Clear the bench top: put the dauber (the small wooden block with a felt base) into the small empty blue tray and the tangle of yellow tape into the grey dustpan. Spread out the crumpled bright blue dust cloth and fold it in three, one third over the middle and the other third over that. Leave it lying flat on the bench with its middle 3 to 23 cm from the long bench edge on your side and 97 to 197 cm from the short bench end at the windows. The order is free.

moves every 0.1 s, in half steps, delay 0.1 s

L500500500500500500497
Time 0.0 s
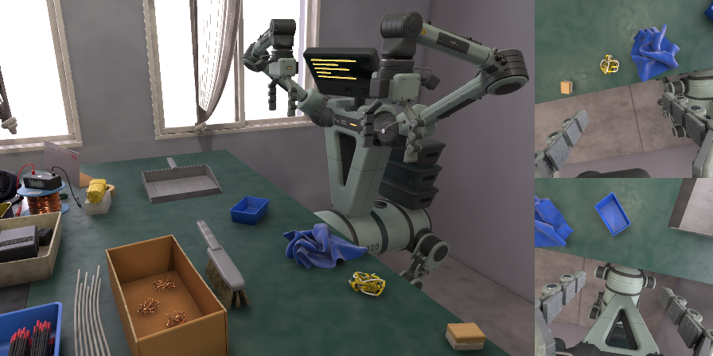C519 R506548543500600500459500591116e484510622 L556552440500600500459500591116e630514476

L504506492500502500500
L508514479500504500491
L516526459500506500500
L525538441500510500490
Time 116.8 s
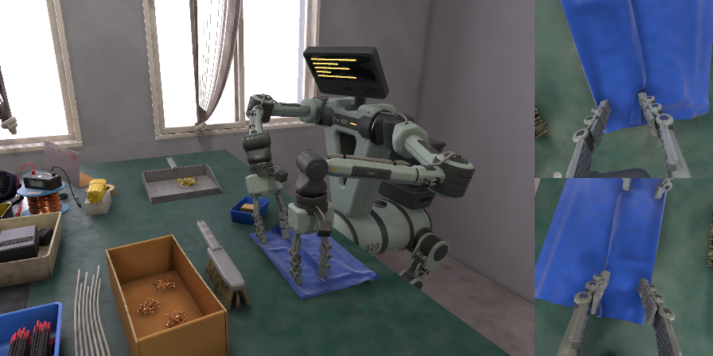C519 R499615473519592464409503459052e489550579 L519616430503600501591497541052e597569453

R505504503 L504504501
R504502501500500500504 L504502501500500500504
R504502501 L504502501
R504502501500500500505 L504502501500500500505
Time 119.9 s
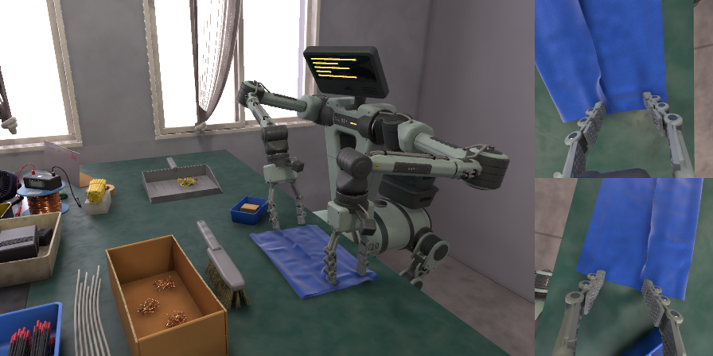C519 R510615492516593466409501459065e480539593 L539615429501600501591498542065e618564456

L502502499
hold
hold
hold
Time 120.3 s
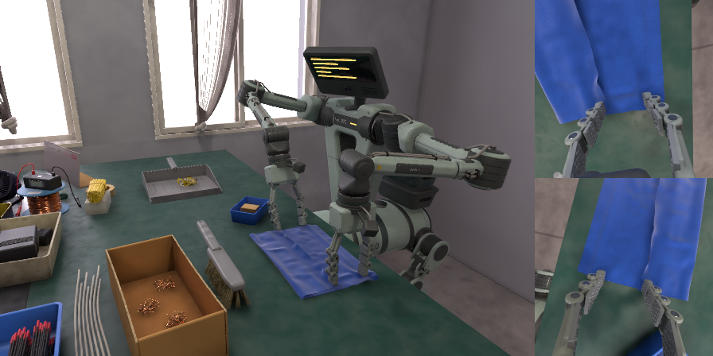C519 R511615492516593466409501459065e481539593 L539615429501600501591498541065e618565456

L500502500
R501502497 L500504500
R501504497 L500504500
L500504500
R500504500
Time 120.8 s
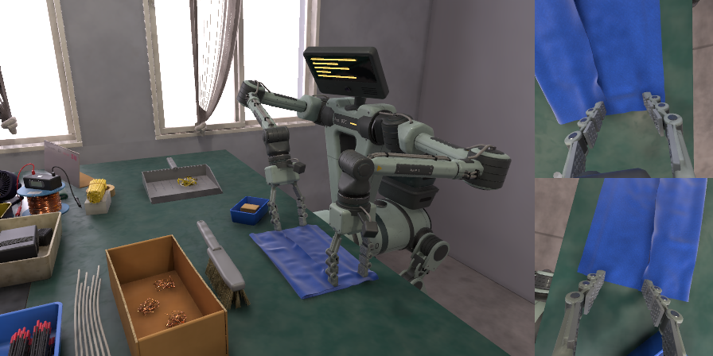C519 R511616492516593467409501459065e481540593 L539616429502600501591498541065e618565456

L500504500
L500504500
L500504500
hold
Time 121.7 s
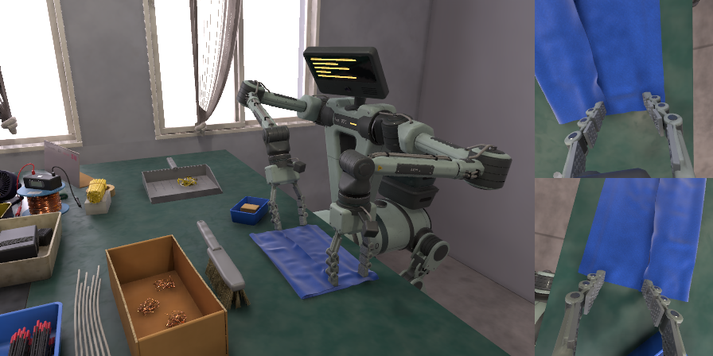C519 R512614492517593466409501459065e481539593 L539614429501600501591499542063e619565456

R525478505504502501481 L520478510
R540490506505502503476 L529488512500502500484
R546496506506502504500e524472482 L533494512501502502500
R544498505506502504485e525470481 L533498512501502502485
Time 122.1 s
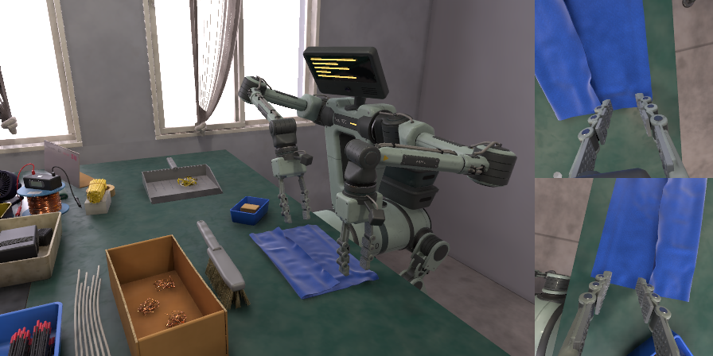C519 R517610493516593468408502460038e483535592 L544611431502600500591498540038e623563457

R539502504505504503500 L531502513
R535508504 L528506510
R524514503503500501500 L519512507500500500500
R515514501 L512512505
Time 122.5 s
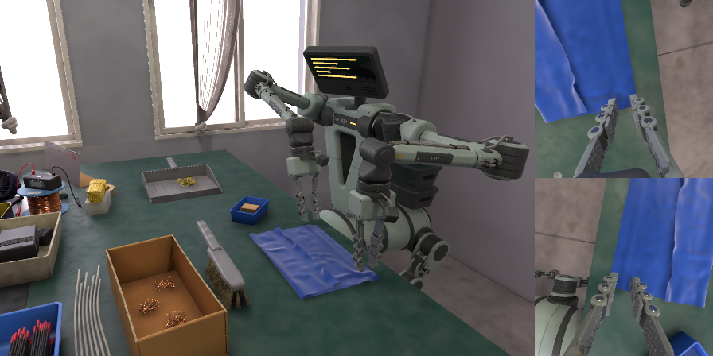C519 R526610494513595471407501462023e487531588 L550611434501600500592499540023e630560460

R507508502500500500500 L505508503
hold
hold
hold
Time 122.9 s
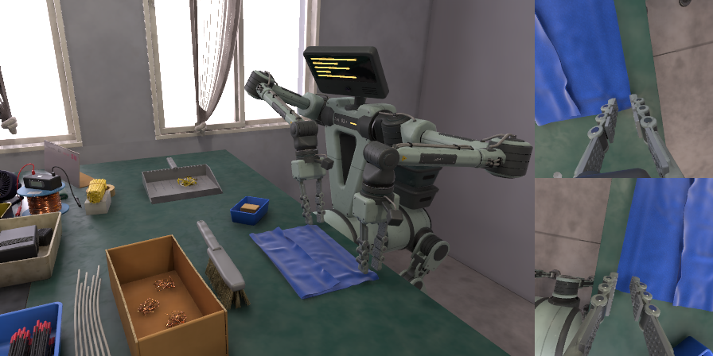C519 R528612494512595471407500462023e488531587 L552613435501600500592499539023e632560461

R500506500 L502506499
R500512500 L502512499
R500514500 L500516500
R500514500 L498514501
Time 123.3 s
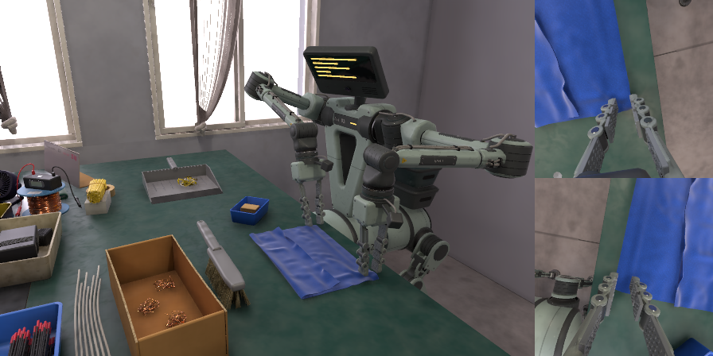C519 R528614494512595471407500462023e488532587 L552615435501600500592499540023e632560461

hold
L500502500
hold
hold
R500500500
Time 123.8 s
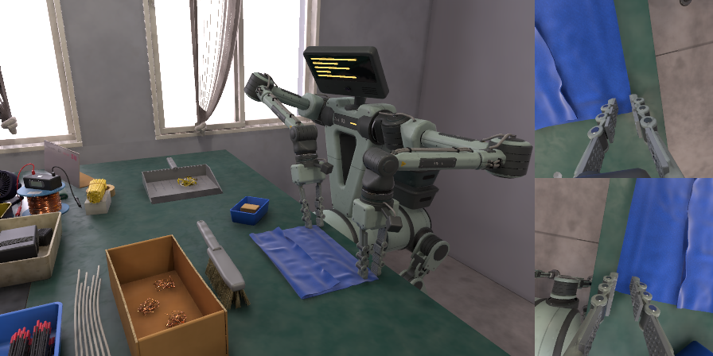C519 R528615494512595471407500462023e488533587 L552616435501600500592499539023e633560461

R500502500 L500502500
R500504500 L500504500
R501506497 L500506500
R501508497 L500508500
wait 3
R501508497500500500496 L500508500502500499496
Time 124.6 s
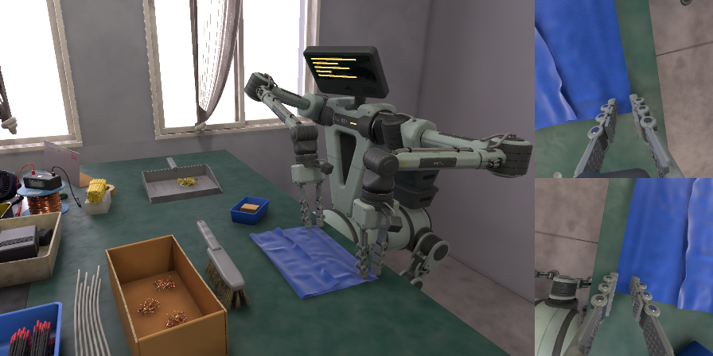C519 R528615494512595471407500462023e488533586 L552616435500600500592500540023e633560461

hold
R500506500
hold
hold
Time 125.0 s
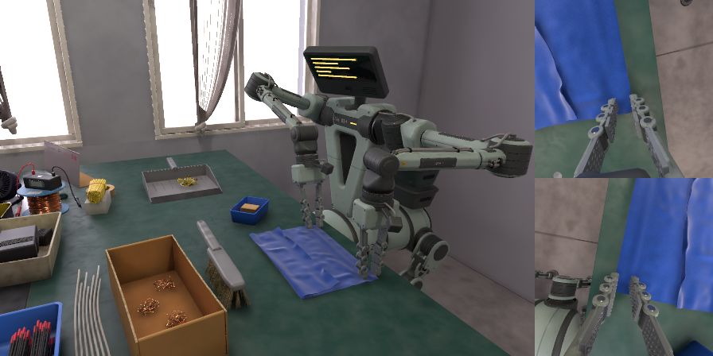C519 R528616494511595471407499462019e488533586 L552616435500600500592500540020e633560461

R501506497 L500506500
R501508497502500499496 L500506500500500500496
L500508500
R500506500
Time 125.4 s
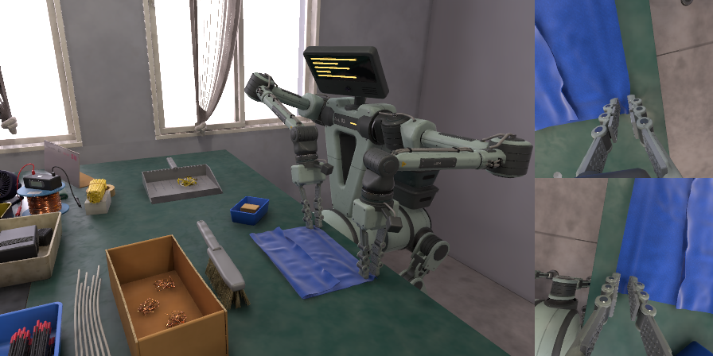C519 R528616494511595471407500463015e488533586 L552616435500600500592500540016e633560461

hold
R500506500499500498496 L500508500501500497496
R500508500
L499506498
R502508499502498499500
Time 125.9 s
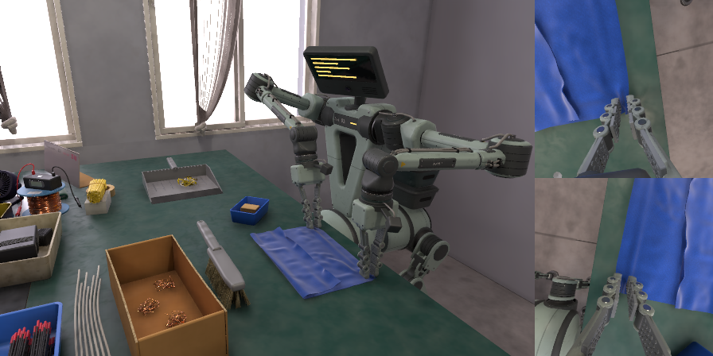C519 R527616494512595470407500463011e488533586 L552616435500600500592500540012e632560461

L500508500
R502506499502500499500 L500508500500500500500
hold
R502508499
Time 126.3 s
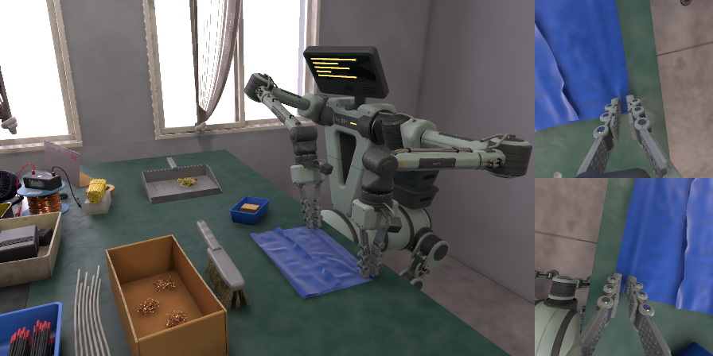C519 R528616494512595471407500462011e488533586 L552616435500600500592500540012e632560461

R502508499500500500497 L500508500502500499497
R500508500
L499508498
hold
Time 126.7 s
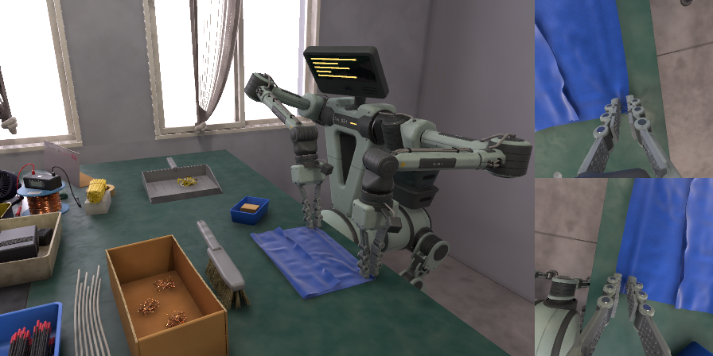C519 R528616494511595471407499462011e488533586 L552616435500600500592500540011e632560461

hold
hold
R502506499501500497497 L500508500500500500497
R502508499
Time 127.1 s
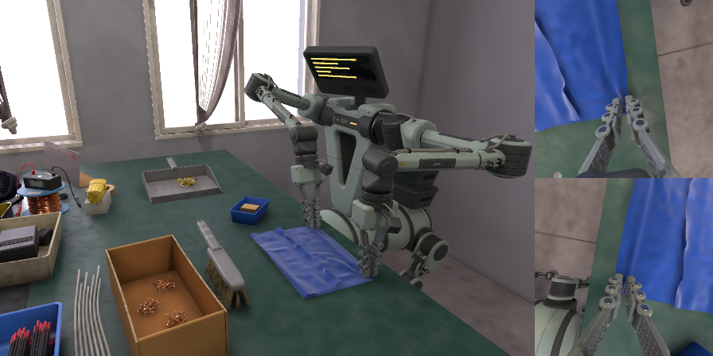C519 R527616494511595471407499462007e488533586 L552616435500600500592500540008e632560461

hold
hold
hold
R497508499
L499508498
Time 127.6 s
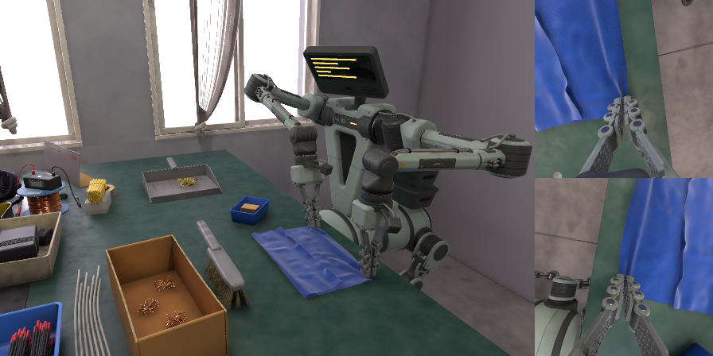C519 R528616494512595471407500462002e487534586 L551616435500600500592500540003e632560461

hold
hold
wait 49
R497504499 L499504498
R495496497 L499498496
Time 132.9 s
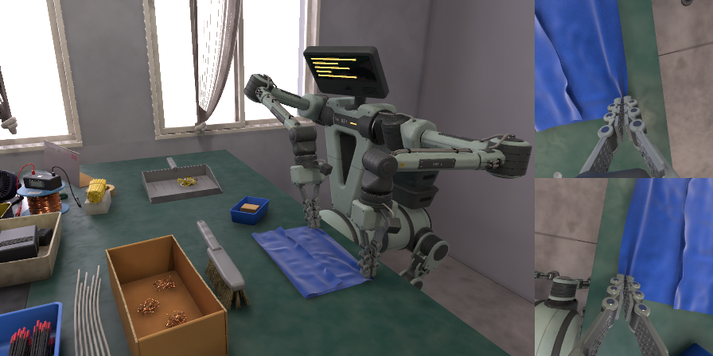C519 R527616493513595471407501462002e487534586 L551616435500600500592500539003e632560461

R495484497502500499500 L497488497501500497500
R493474498 L495476497
R491470497502498499500 L491472497501500496500
R487470494501498497500 L486472496
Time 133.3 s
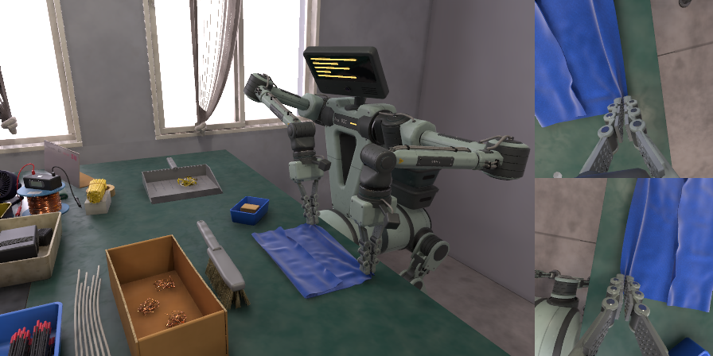C519 R526612493513595472408501462002e487533587 L550613434501600501592498540002e631561460

R481472493 L484476495
R479474494499500498500 L481478493501500497500
R478476490499500496500 L480478492
R475478489e499500503 L479480492501500497500
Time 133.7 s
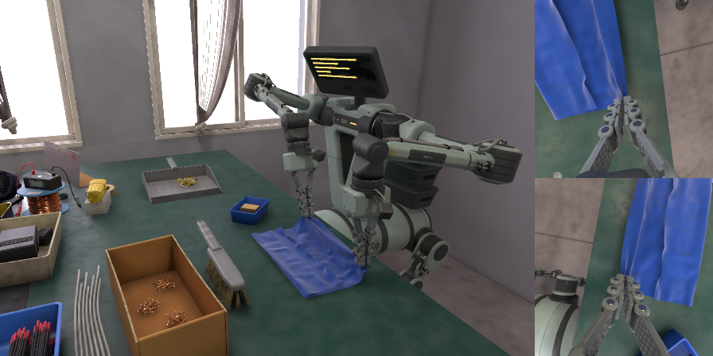C519 R521605491515595472408503461002e486534588 L546607432504600502592496539002e623563457

R473482488501500497500 L476484491
R471486488 L474488490499498498500
R469490489499500498500 L472490490499498496500
R469488489499500496500 L472490490501500496500
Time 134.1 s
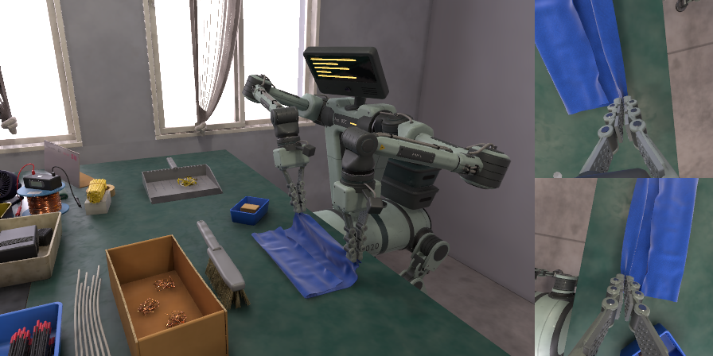C519 R515601489517595472408505461002e486535588 L540603430506600502591494540002e615565455

R469490489 L470492491
R469494489499500498500e499504498 L471496488
R469500489499500498500 L474498490499500498500
R467504490499500498500 L474502490501500497500
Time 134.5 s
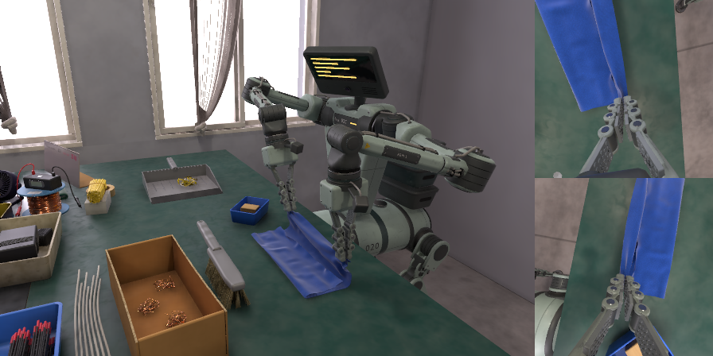C519 R508600486519594472408507461002e485537588 L534602428507600503591492540002e606566454

R467506490499500498500 L470504491501500497500
R469504487499500498500 L472504490
R470506486499500496500 L474508492499500498500
R473512488 L476512491
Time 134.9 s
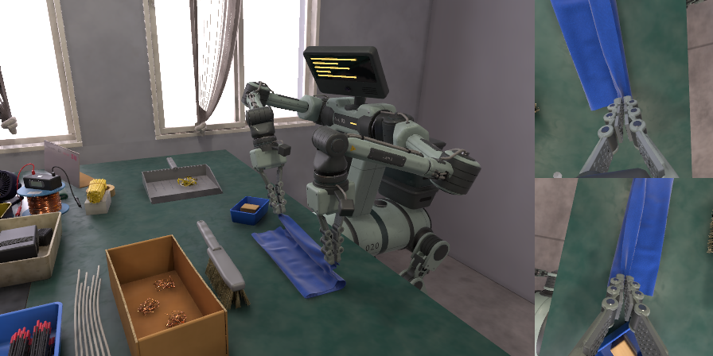C519 R502601484521594472408509461002e485540586 L529603426509600504591490540002e600567453

R474518490499500498500 L476516491501500497500
R476520491499500498500 L480520492501498496500
R479526492501500497500 L481524493
R481528493501500497500e505518490 L483524493499500498500
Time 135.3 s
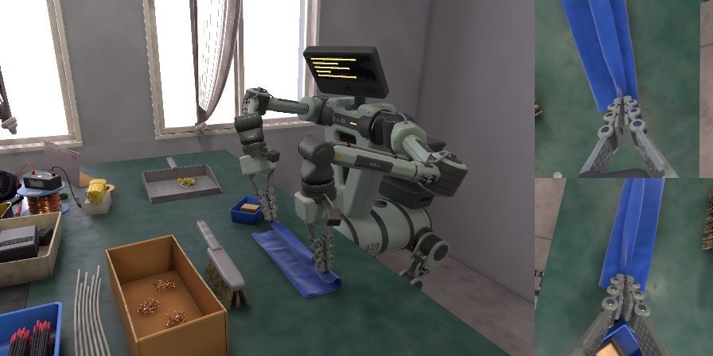C519 R496606481524593472409511461002e486547583 L523607424511599505590487541002e592568453

R484530495499500496500e501516491 L487526494
R486528496 L488524495501500497500
R491522499 L493518498
R496516499499502498500 L496512499
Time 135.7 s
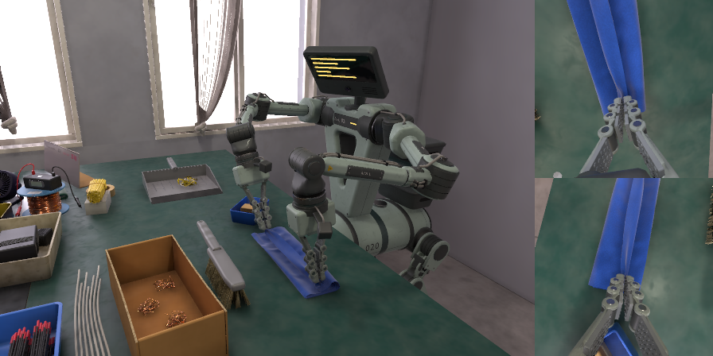C519 R493611481525592472409513460002e486549583 L521612423513599506590485541002e589570454

L497506499
R497502499500500500500
R500500500
hold
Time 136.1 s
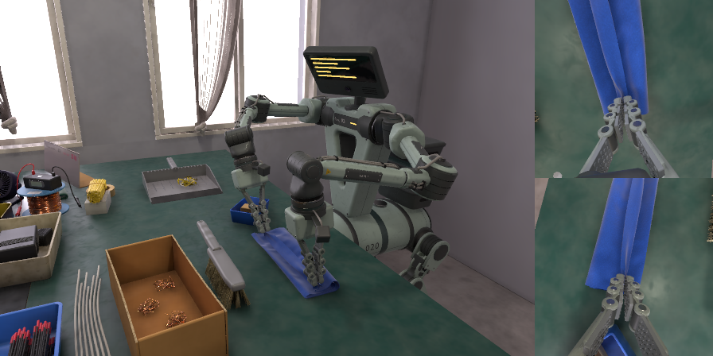C519 R492613480526592471409513461002e485551582 L520613423513599506590486541002e588570454

hold
hold
L504500501
R498500501 L507500502
L509502503
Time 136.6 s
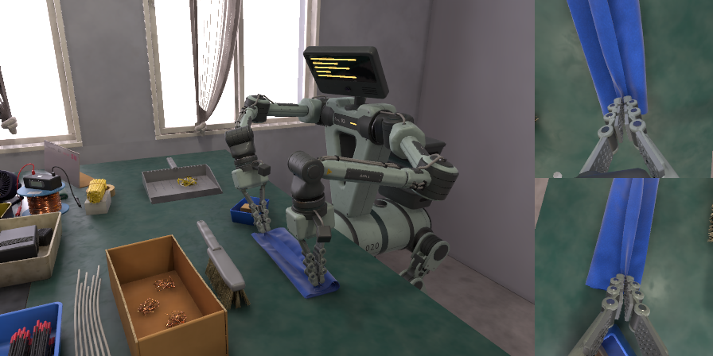C519 R492613480526592471409513461002e485551583 L521613423513599506590486541002e589570454

R498502501500500500507 L508502504500500500506
R497500499 L502500499
R493498498502500499513 L497498497500500500513
R493498498 L492498496
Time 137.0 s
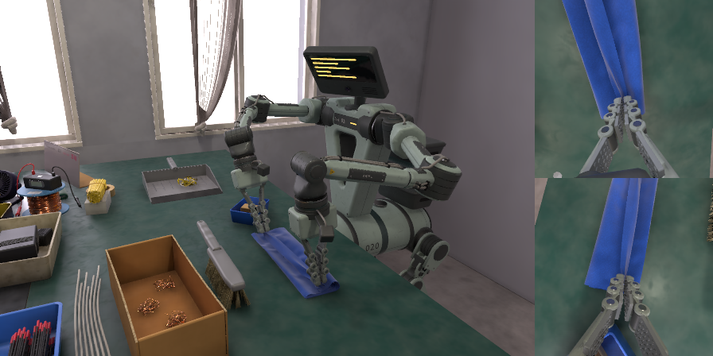C519 R492613480526592471409513461002e485551582 L522613423513599506590486541002e590570454

R495500497500500500521 L492498496500500500520
R493500498 L493498498
R493498498500500500512 L493498498500500500508
R492498496 L493498498
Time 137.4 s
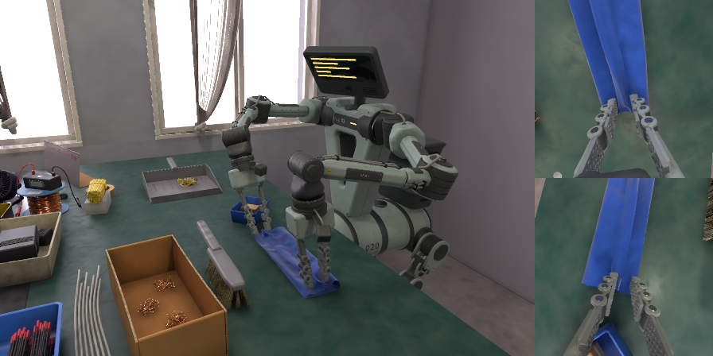C519 R490612480526592472409514461029e486552581 L520613423513599506590486541030e588570454

R492500496500500500511 L492498496500500500510
R494500496 L492498496
R494498496 L492498496
hold
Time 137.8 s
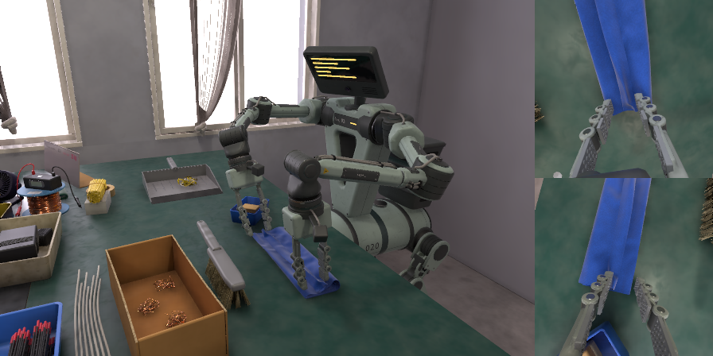C519 R489612479526592472409514461040e487552580 L519612422513599506590486541039e586570454

hold
R498500501
hold
R500498500
R502494499498500501500 L501496502
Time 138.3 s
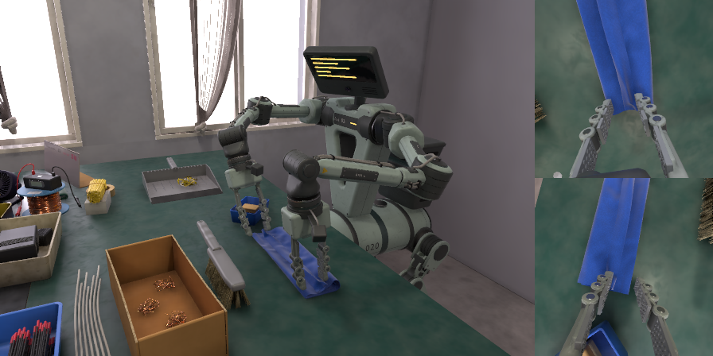C519 R488612479526592472409514461040e488552580 L518612422513599506590486541039e585570454

R504490501499500503496 L501490504499500503496
R509484501497500505500 L502484508497500505500e518488496
R515480500496500508487 L507482510498500507488
R520484498497498509500 L510488511496500508500
